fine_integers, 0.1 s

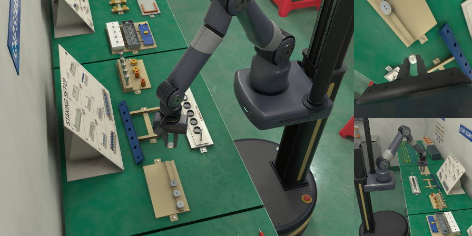R 487 178 870, 1 1 -100, 93 -37 1, 20. Base. Camera 698 1082 1925, -18 -68 -71, -97 25 0
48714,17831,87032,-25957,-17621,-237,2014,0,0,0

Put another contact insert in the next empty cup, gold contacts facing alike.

46816,14446,87068,-29089,-11853,-230,29,0,1,6
